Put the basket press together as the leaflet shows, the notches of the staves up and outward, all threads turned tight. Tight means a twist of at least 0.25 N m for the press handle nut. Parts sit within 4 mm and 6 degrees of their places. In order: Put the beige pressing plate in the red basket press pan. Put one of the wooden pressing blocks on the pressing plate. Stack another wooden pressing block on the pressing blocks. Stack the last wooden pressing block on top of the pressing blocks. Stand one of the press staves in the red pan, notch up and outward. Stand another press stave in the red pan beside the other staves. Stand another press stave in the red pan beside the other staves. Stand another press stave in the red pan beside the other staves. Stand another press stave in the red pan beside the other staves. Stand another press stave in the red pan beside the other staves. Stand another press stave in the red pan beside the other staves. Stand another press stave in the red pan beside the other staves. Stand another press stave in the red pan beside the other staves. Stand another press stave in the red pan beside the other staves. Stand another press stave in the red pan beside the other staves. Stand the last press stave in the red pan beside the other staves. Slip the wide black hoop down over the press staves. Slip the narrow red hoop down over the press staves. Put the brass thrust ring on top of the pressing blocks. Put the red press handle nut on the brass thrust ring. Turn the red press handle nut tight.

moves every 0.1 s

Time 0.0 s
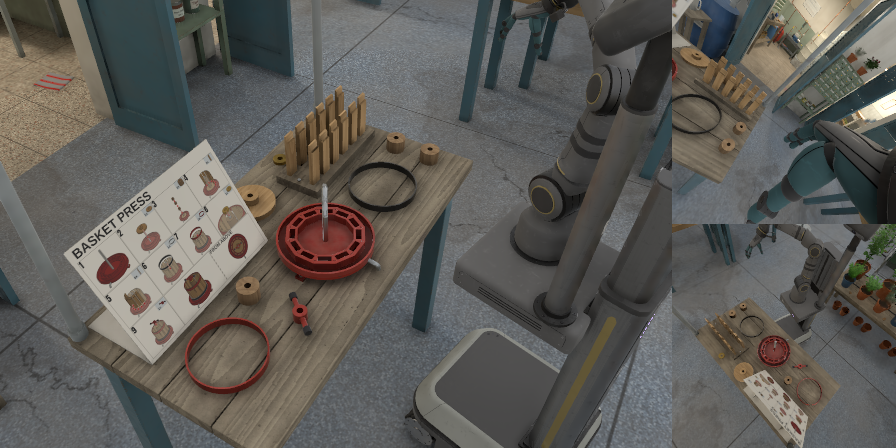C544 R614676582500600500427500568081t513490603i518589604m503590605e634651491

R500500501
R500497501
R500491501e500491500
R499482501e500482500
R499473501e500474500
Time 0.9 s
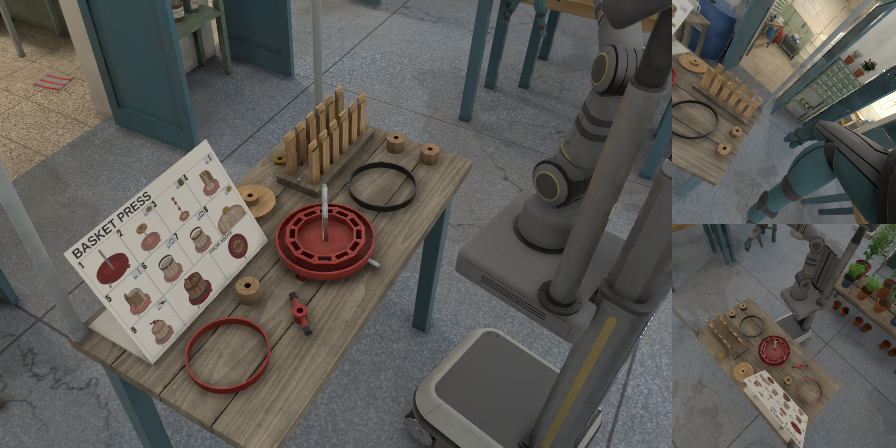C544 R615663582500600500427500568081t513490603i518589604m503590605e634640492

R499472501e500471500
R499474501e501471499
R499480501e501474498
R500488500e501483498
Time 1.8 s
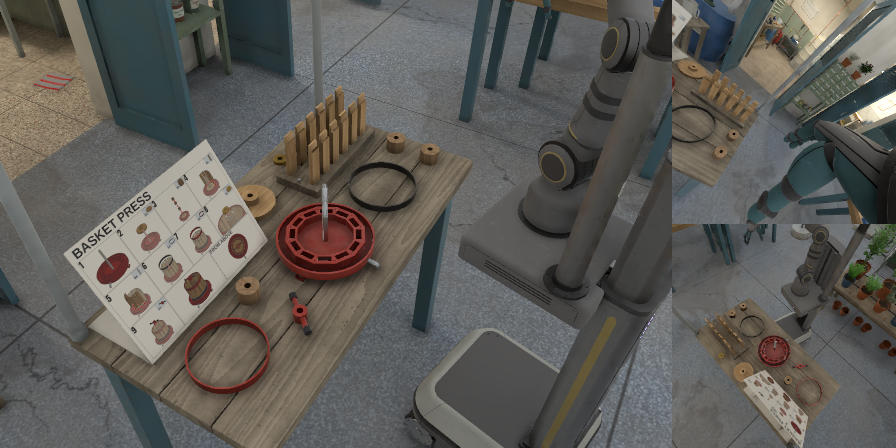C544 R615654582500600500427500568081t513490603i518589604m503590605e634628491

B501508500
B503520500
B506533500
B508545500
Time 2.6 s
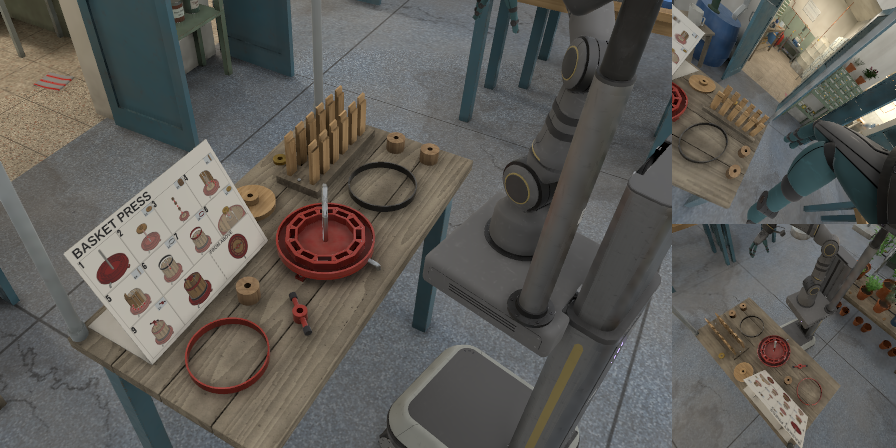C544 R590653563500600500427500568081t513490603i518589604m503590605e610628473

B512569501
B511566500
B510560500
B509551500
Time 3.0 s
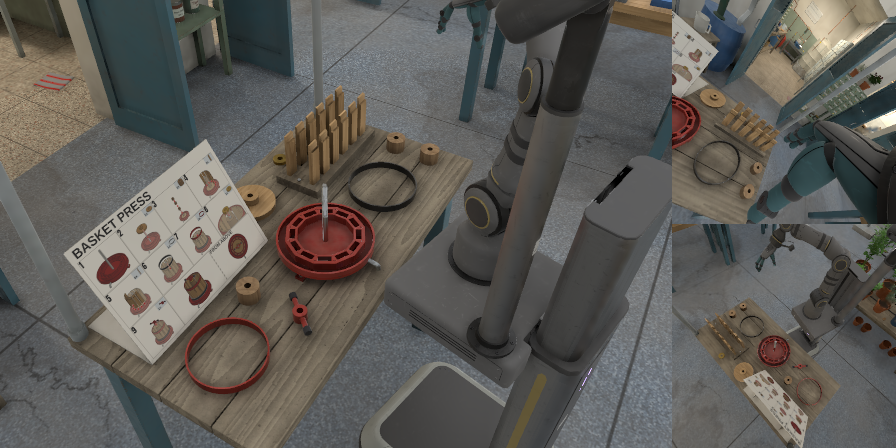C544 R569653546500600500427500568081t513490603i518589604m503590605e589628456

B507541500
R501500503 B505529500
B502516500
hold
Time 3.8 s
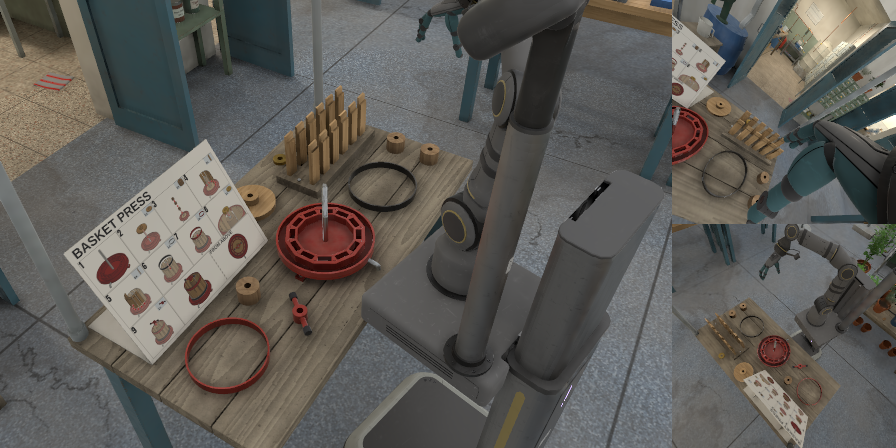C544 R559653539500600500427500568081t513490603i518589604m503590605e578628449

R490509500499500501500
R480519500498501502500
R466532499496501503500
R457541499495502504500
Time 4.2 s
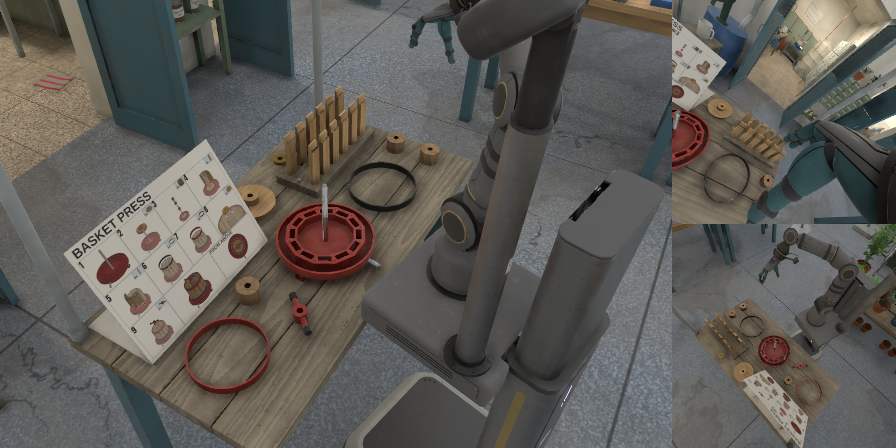C544 R554658539498600498427500569081t513490603i518589604m503590605e579629448

R451546498495502505500
R449548498495502505500
R448549498495502505500
R448549498495502505500
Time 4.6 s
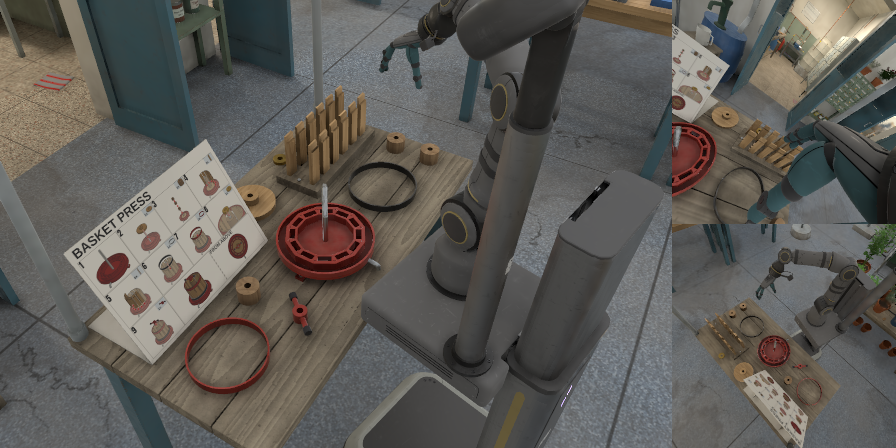C544 R538673538493600493429500570081t513490603i518589604m503590605e578628449

R449549499495502506500
R449549500495502506500t500501500
R450549501495502506500i500499500m500499500
R449550503495502506500t501500500i500499500m500499500
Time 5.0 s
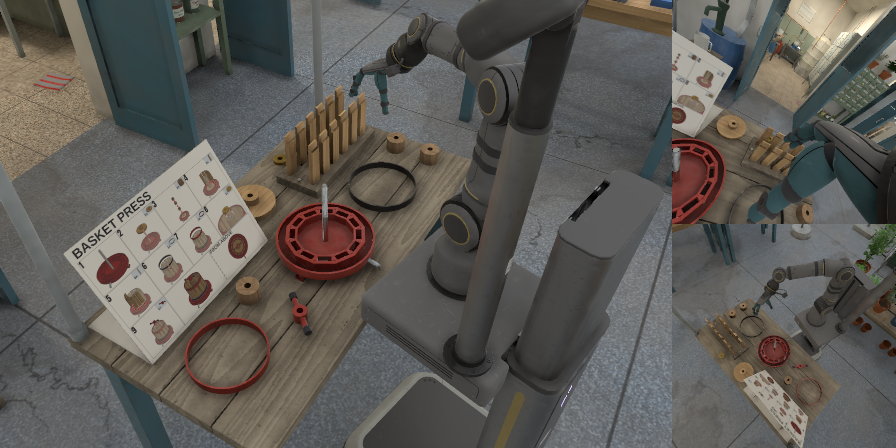C544 R522688537487598487430500571081t513491603i518589604m503589605e573628454

R450550504495502506500t500500501m500499500
R450550506495502506500t500501501i500499501m500498500
R450550508495502505500
R451550511495502506500t500503501i500498501m500497500
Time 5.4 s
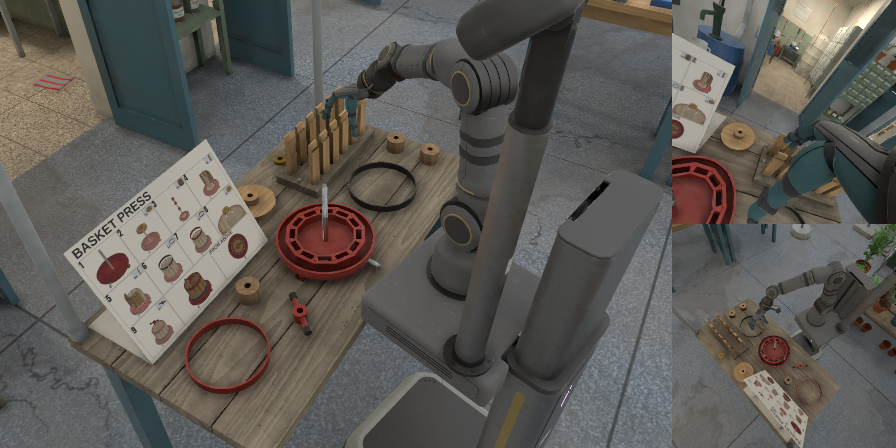C544 R505704538481596482432500573081t513491604i518587605m503588605e563629464

R451550513495502506500t500504501i500496501m500499500
R451549515495502506500t500509502i500492502m500498500
R451549516496502506500t500502500i500499500
R451549517496502506500t500510501i500495501m500495500
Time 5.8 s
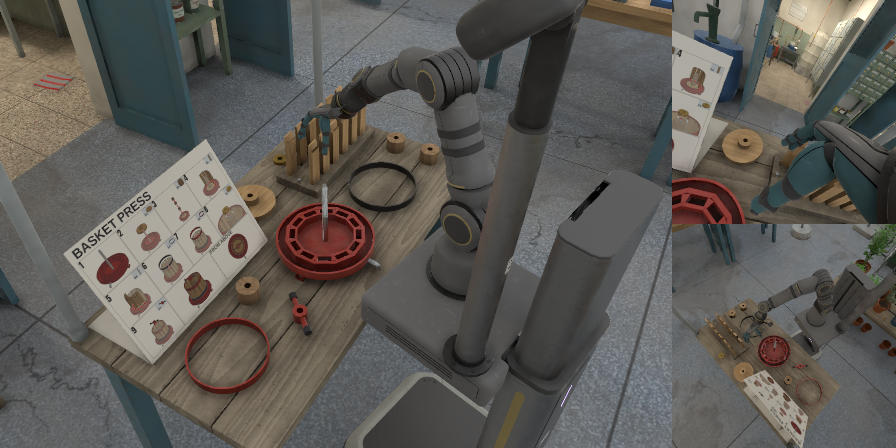C544 R490720542475594476433501574073t513498605i518582606m503586605e551635477

R452549519496502506500t500499499i500501499m500498500
R453549520496502506500t500504500i500498500m500498500
R453549521496502507500t500515500i500491500m500494500
R453548522496502507500t499500499i500498499m500496500
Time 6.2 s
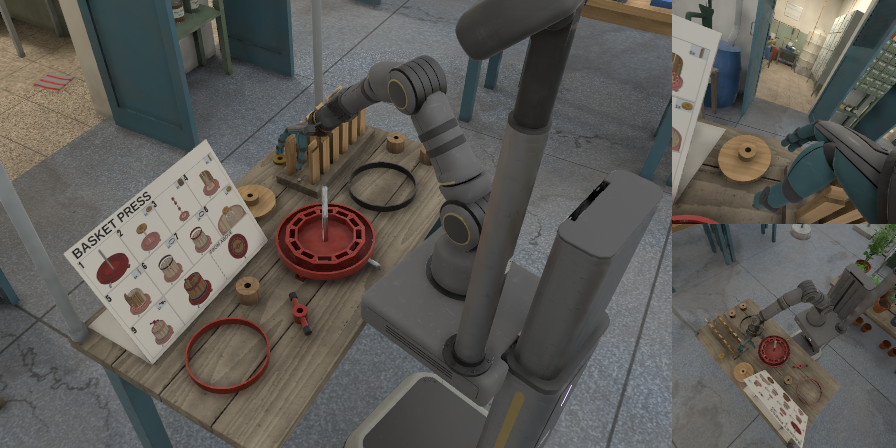C544 R474736547469591472434501575064t513504605i518578606m503582605e541647489

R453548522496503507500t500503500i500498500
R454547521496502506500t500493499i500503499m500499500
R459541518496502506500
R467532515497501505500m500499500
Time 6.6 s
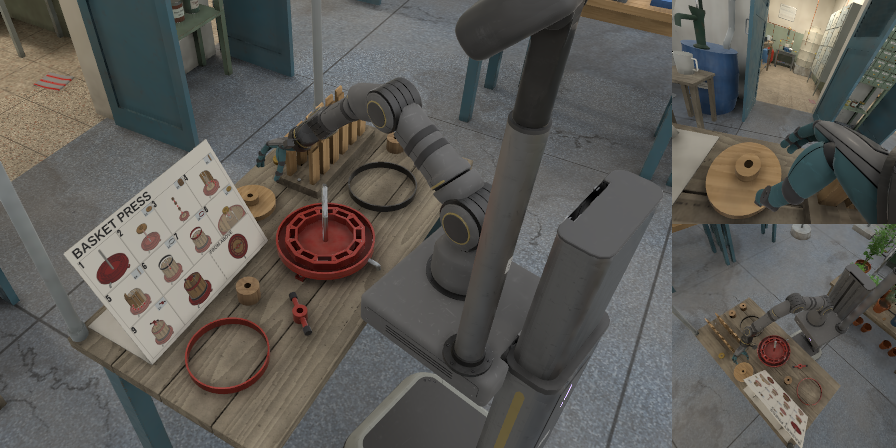C544 R460751554463587468436501577062t513503605i518577605m504578605e532665498

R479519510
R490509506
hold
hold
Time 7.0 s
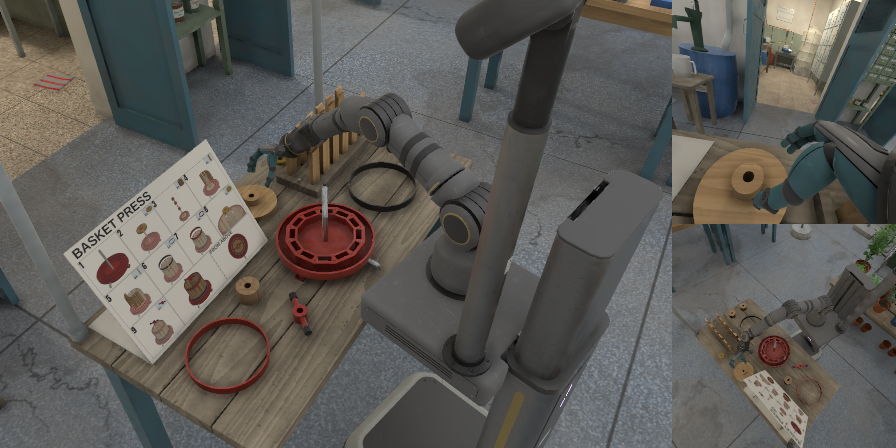C544 R454756556461586467437501577064t513501605i518578605m504578605e530673501

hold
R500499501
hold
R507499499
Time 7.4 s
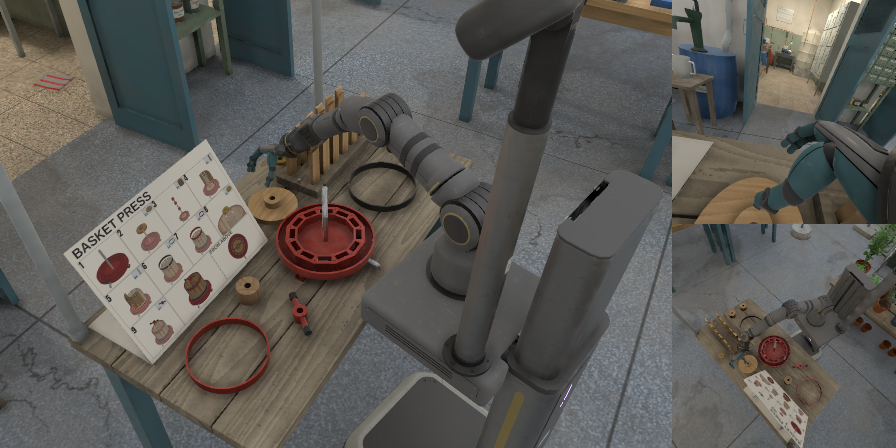C544 R454756556460586467437500577064t513501605i518578605m504578605e530674501

R520498494
R532501489i500499500m500499500
R538508483e522476504
R530517481t500502500i500498500e517486505
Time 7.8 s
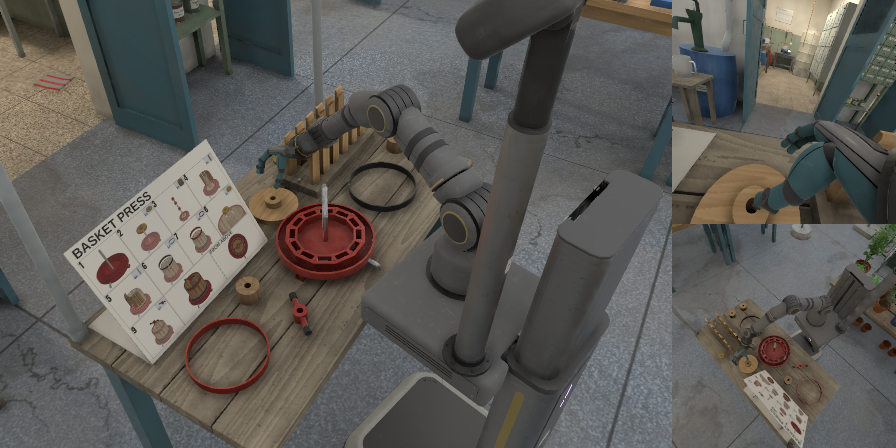C544 R462756553460586468437500578064t513501605i518577605m504578605e535668502

R514525481t500510500i500493500m500497500e507501505
R499529485t500502500i500498500m500499500e499512505
R490529487t500511500i500492500m500495500
R490522491t500498500i500501500m500498500
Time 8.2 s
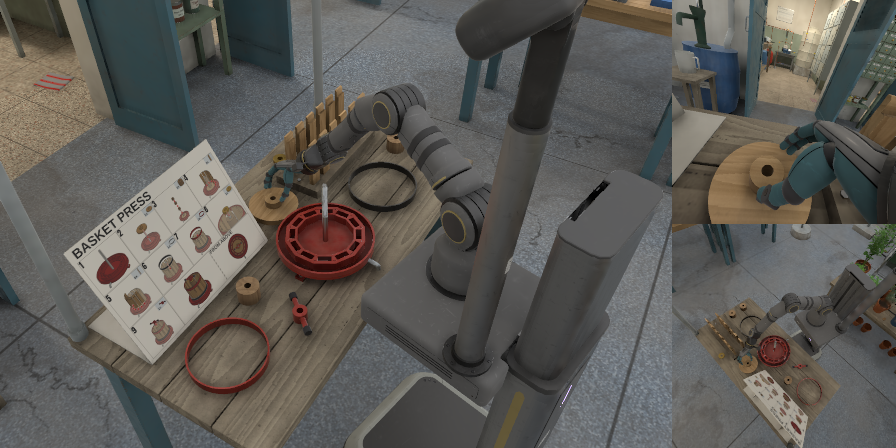C544 R464765548460586467437500577054t513507605i518573605m504575605e536669503

R494513495m500499500
R497506498500501500500t500495500
hold
hold
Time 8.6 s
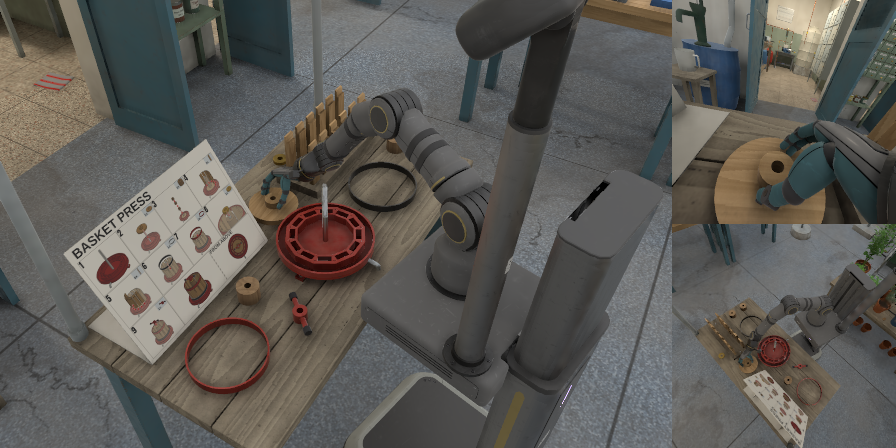C544 R463768547460586468437500578056t513505605i518574605m504573605e535672504

hold
Rt500502500i500497500m500498500
Rt500504500i500495500m500495500
Ri500495500
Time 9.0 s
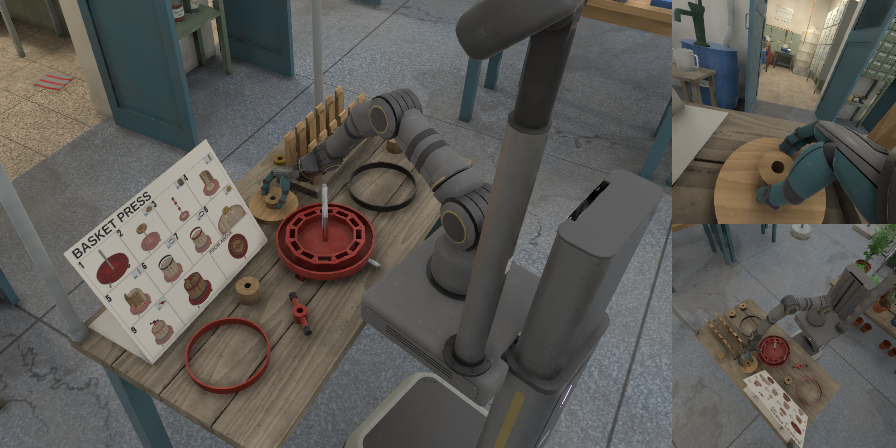C544 R462768547460586468437500578051t513507605i518570605m504571605e535672504

Rt500504500i500495500m500495500
Rt500504500i500495500m500495500
R501500500t500504500i500495500
Rt500499500i500495500m499495500
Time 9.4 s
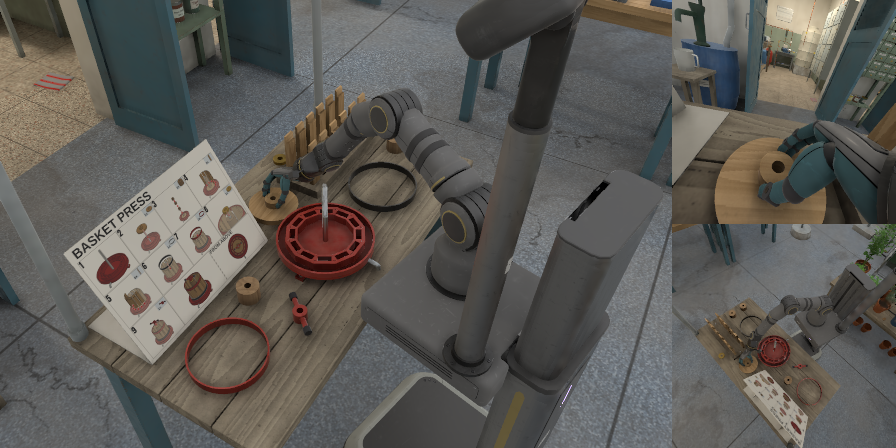C544 R462768547460586468437500578044t513510605i518565605m504567605e535672504

Ri500495500
Ri500495500m499496500
Ri500495500m500496500
Ri501500500m500496501
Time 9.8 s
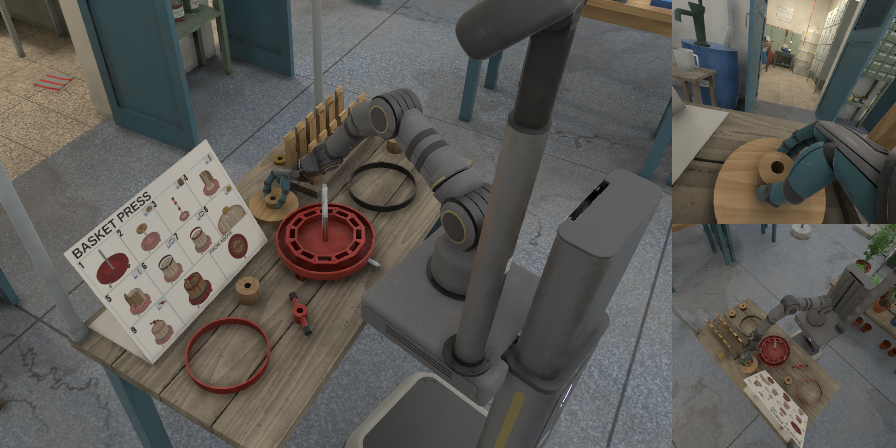C544 R463768547460586468437500578041t513508605i518560605m503563605e535672504

Ri500501500m500496501
Rm500495500
Rm500494500
Rm500494500
Rt500504500i500498500m500499500
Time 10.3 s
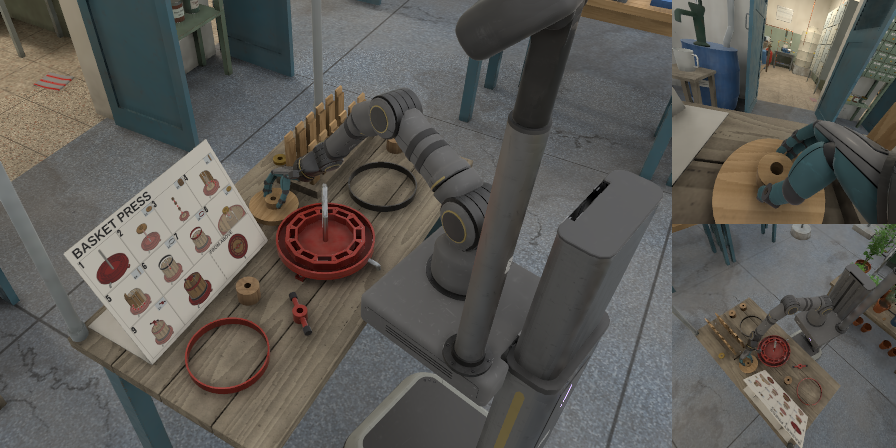C544 R463768547460586468437500578040t513507605i518561605m504558606e535672504

Rt500510499i500494499m500498499
Rt501515498i500491498m500497498
R500499500t501515498m500496498
R500487500t501516498i500491498m500493498
R500472500t500511499i500494499m500495499
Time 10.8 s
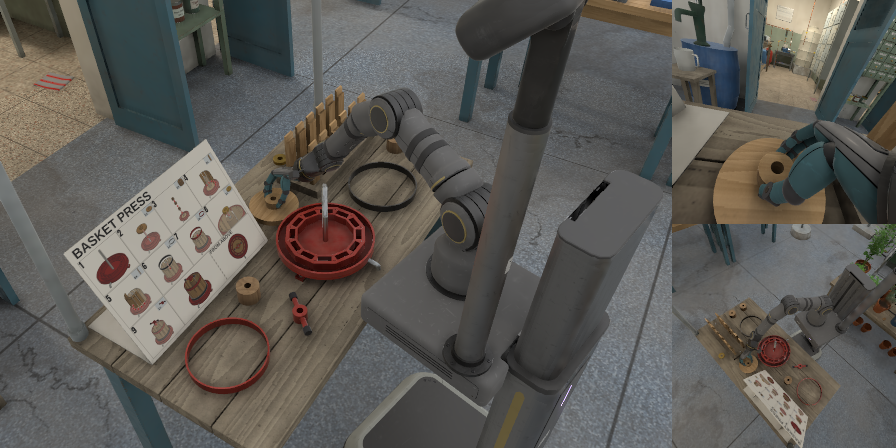C544 R463768547460586468437500578036t513510604i518558605m504559605e535671504

R500452500i499493499
R500439500i499494499
R500431500t501512499i499493499m500494499
R500428500t501514498i500492498m500494498
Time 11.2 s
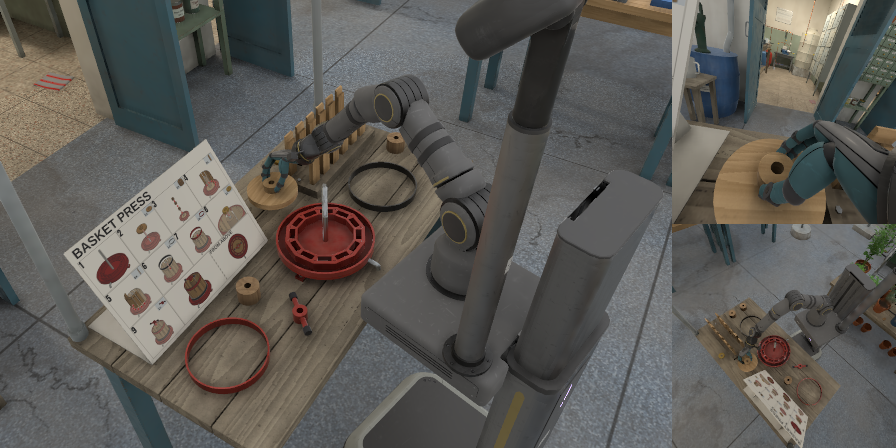C544 R462751547460586468437500578036t512510604i517559605m504559605e537660498

R501427500500499500500t501515498i500491497m500493498
R502428498500498500500
R507430493499494500500i500491498
R513433487499489500500m500494498
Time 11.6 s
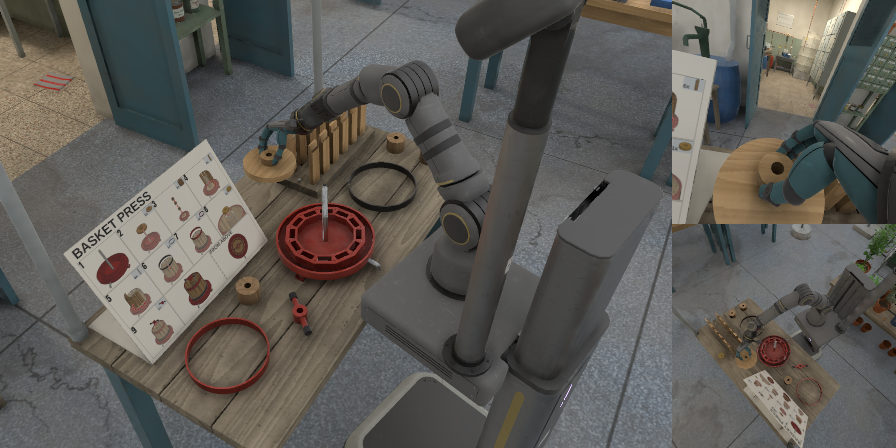C544 R463729546461586467436500577036t512510604i518558605m503558605e540649490

R523441478499481500500
R532451469500473500500
R540467461500466500500
R544479455500461500500
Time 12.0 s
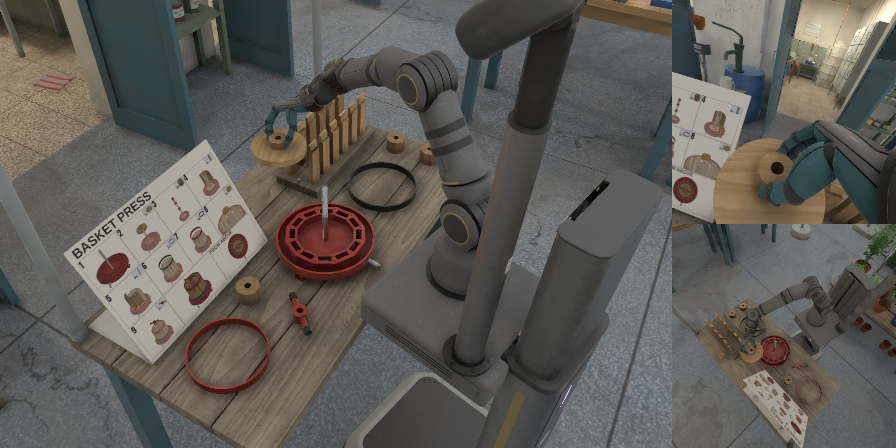C544 R472712537470586459419500559036t512510604i518558605m503558605e547640484

R546490452499459500500
R547495450499458500500
R547498450499457500500
R546500451499459500500
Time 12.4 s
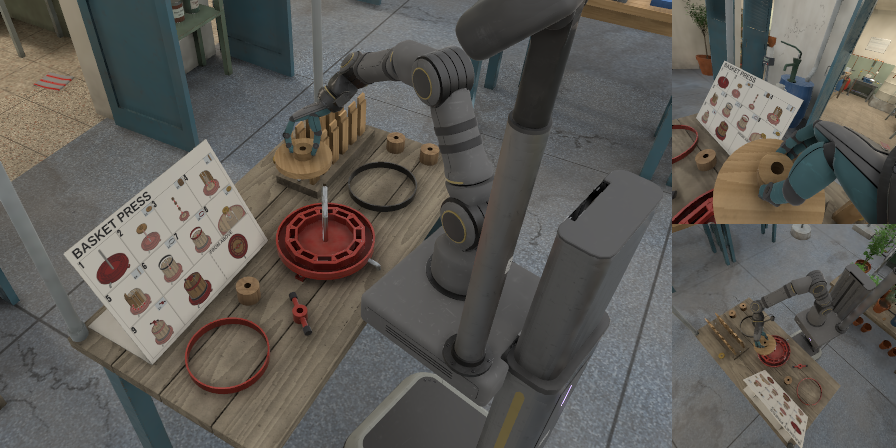C544 R487709522491586450402500519036t512510604i518558605m503558605e552637481

R538506460499466500500
R527510471499475501500
R515510484499485501500
hold
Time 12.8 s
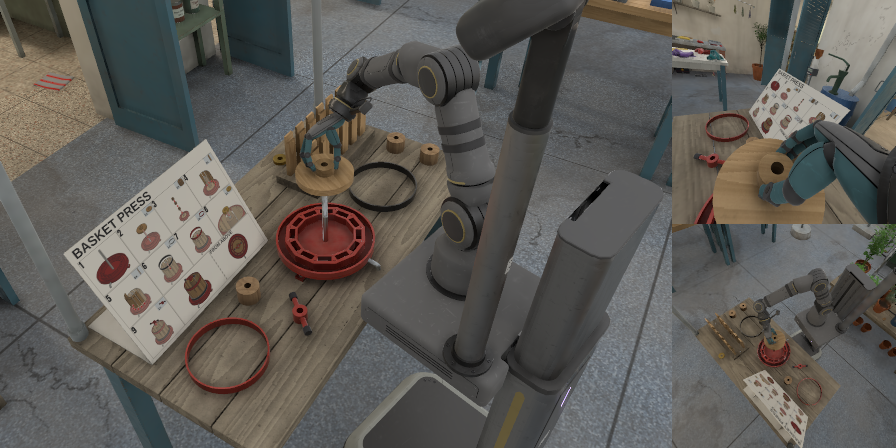C544 R498712511507586449401500487036t512510604i518558605m503558605e554636480

hold
hold
R500500500
hold
R499503499
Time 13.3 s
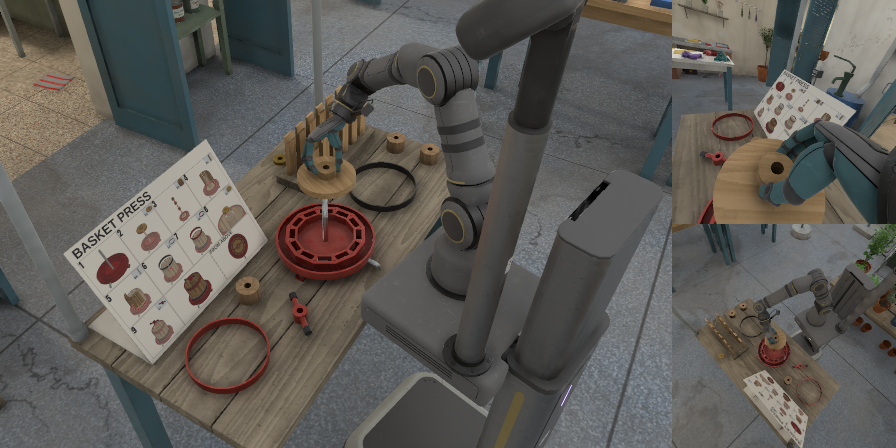C544 R498712510508586449401500485036t512510604i518558605m503558605e554637481

R497509497501499501500
R496515497e493503502
R497519497
R499525499
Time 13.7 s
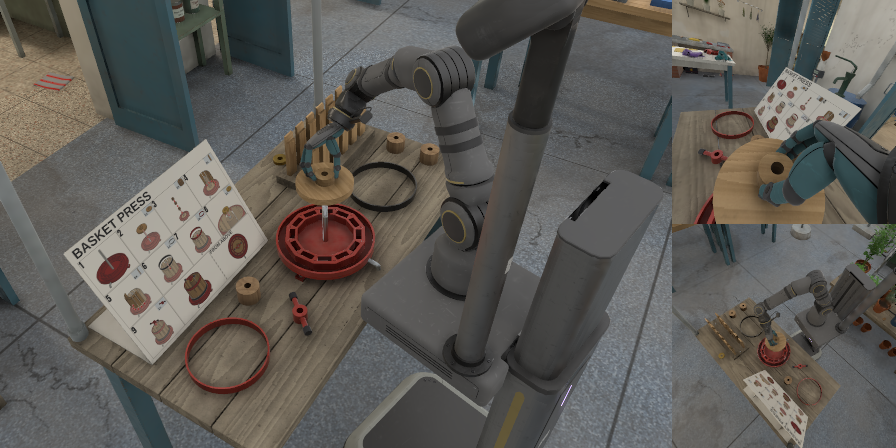C544 R497717509507586450401499484036t512510604i518558605m503558605e552637482

R500534500
R501546501
R500556501500501500500
R500563500
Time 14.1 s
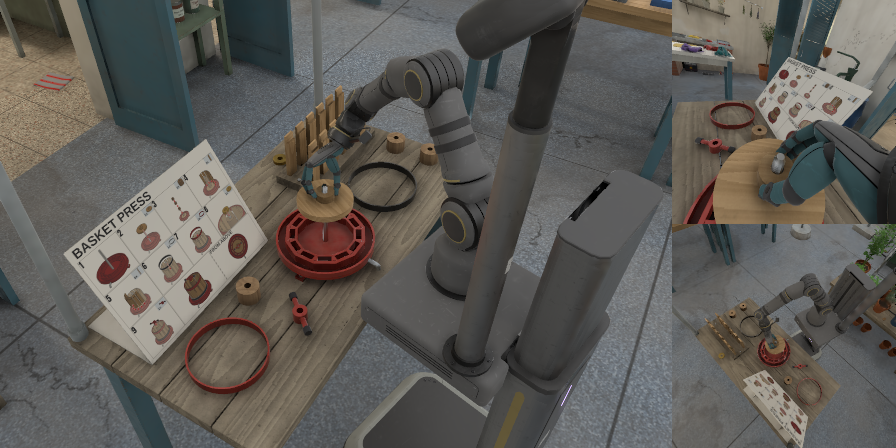C544 R497732509507586450401499484036t512510604i518558605m503558605e549642487

R500567500t502515498
R500566500
R501561501
R501550500
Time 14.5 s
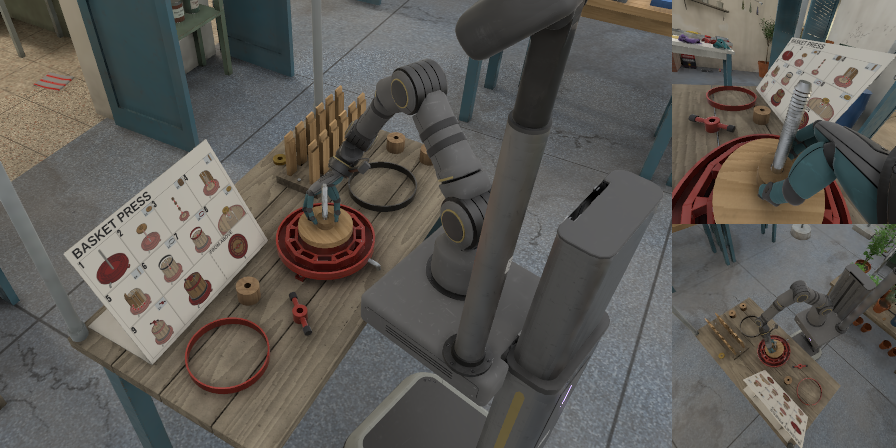C544 R497752509507586449401499484036t513510604i518558605m503558605e544652496

R501537500
R500523500
hold
R500504500
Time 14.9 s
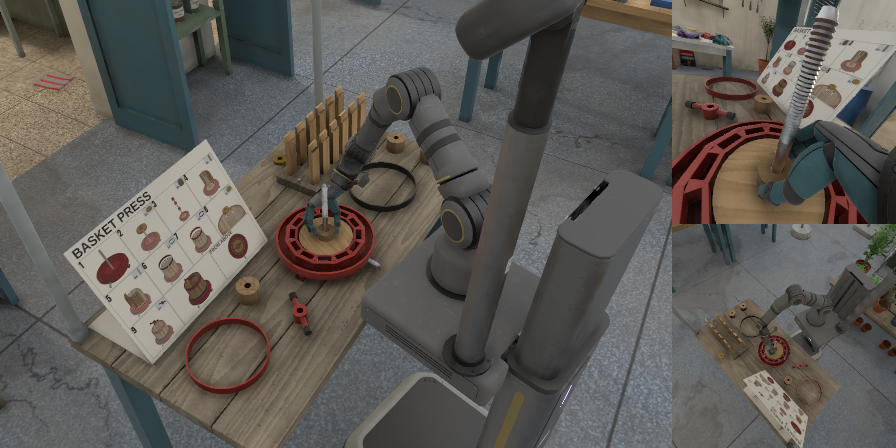C544 R497760509507586450401499484036t513510604i518558605m503558605e542658501

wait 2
Rt501512499i499493498m500495499
Rt500504500i500498500m500498500
Rt500499500i500501500m500501500
Rt500499500i500501500m500502500
Rt500499500i500502500m500502500
Rt500498500i500503500m500503500
Rt500495500i500507500m500508500
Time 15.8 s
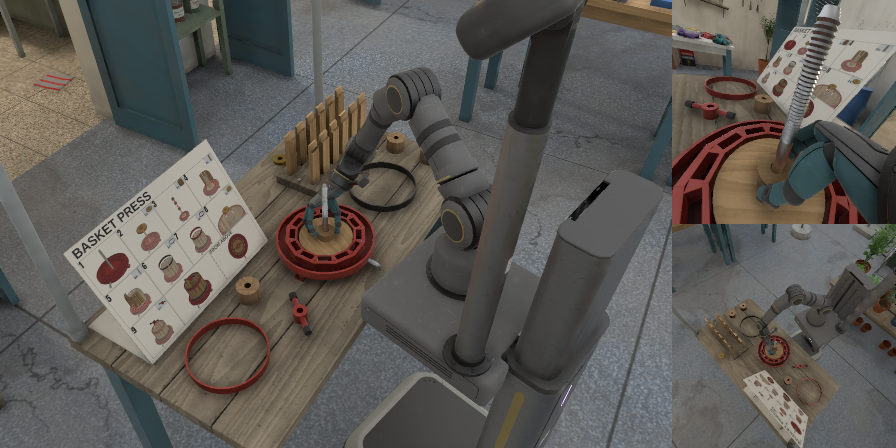C544 R497760509507586450401499485042t513507605i518561606m503561605e542658501

Rt500493500i500512500m500516500
Rt500496500m500516499
Rt500501500m500513499
R500498502i500503500m500505499
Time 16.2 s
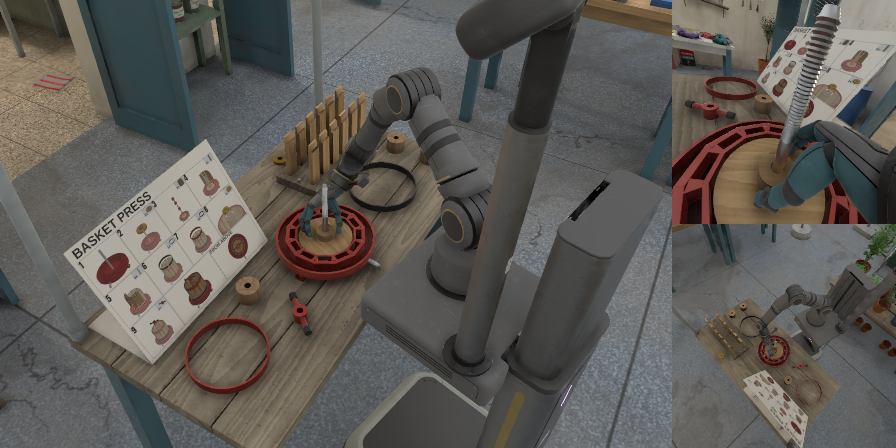C544 R497760509507586450401499484060t513503605i518572606m503578605e542658501

R499488508i500502500m500498500
R499475516t499500500i500503500m500497501
R504464528500503500500
R512460538500508500500t500498500i500502500e511486494
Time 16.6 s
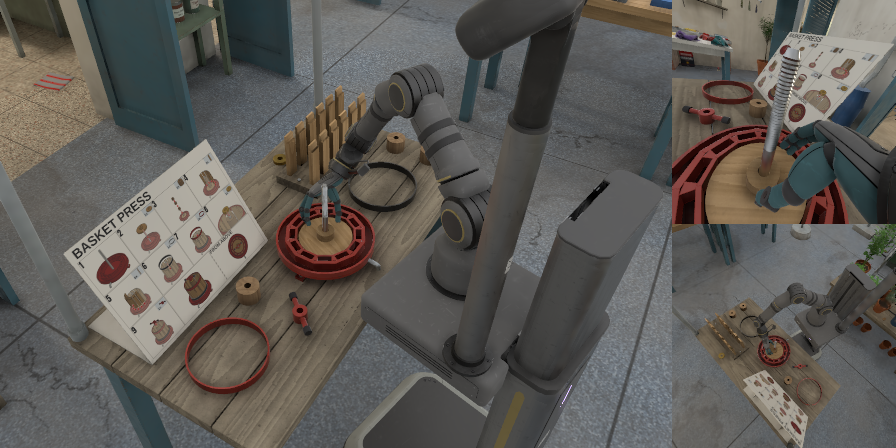C544 R498753514506586450401499486059t513504605i518575606m503576606e543656500

R527471545500516500500
R540485549500524500500t500498500i500502500m500501500
R550498550500529500500
R555504551500532500500m500502500
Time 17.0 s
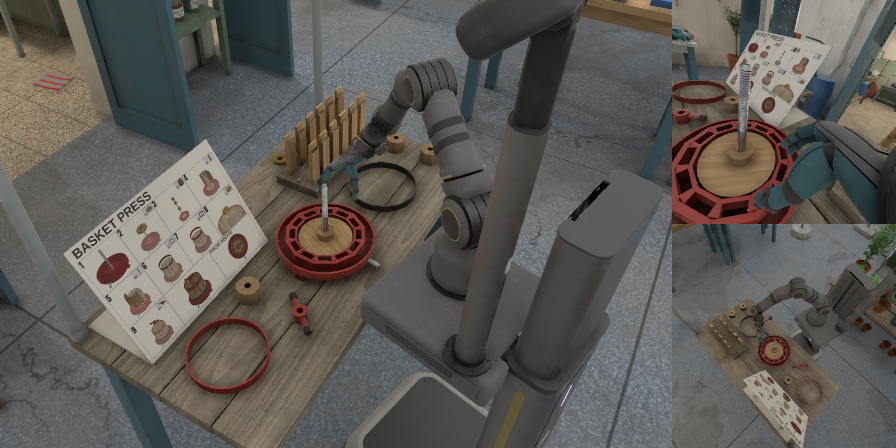C544 R509748530494586450401499511062t513502605i518577606m503576606e550653500

R556506551500532500500t500499500
R556507551500532500500t500498500i500501500m500502500
R556506551500532500500
R556506551500532499500i500502500m500502500
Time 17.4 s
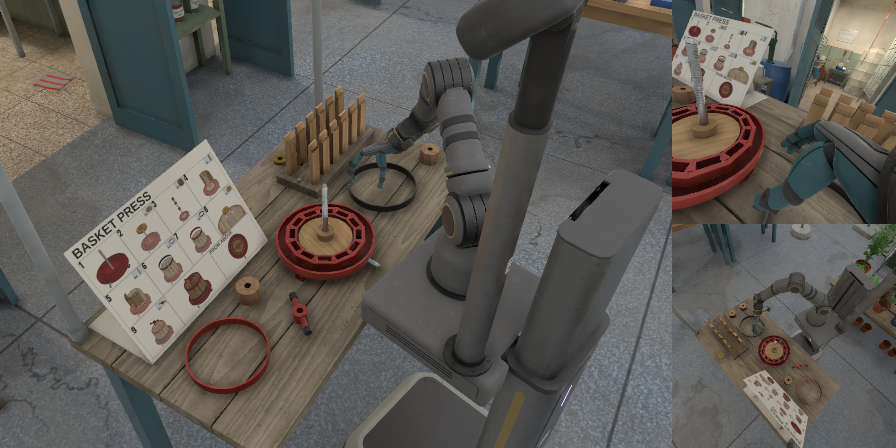C544 R526750546476586455410499545066t513500605i518578606m503578606e559654504

R556506550500532499500t500499500e521509510
R555506550500532499500t500499500i500502500
R555506550501532499500
R555506550501532499500t500499500m500501500
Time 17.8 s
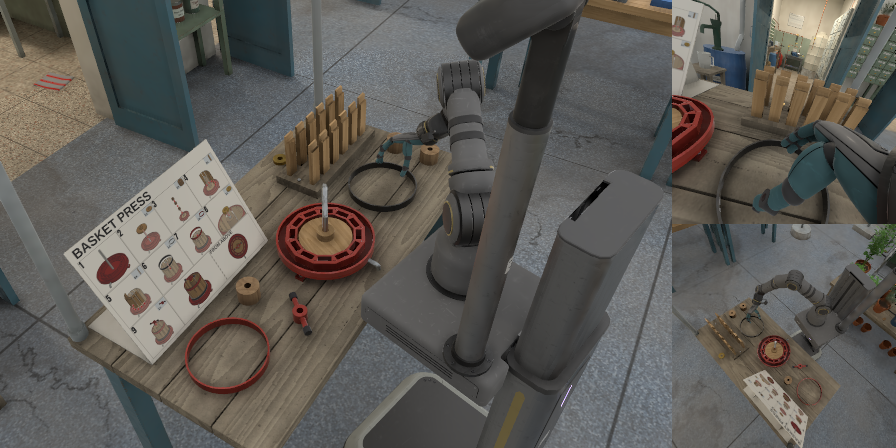C544 R543752563463586465431500573068t512499605i518580606m503579606e566658507

R555506549501532500500t500499500i500501500
R554506549500532500500t500498500i500501500m500502500
R554506549500532500500
R553506549500532499500i500501500m500502500
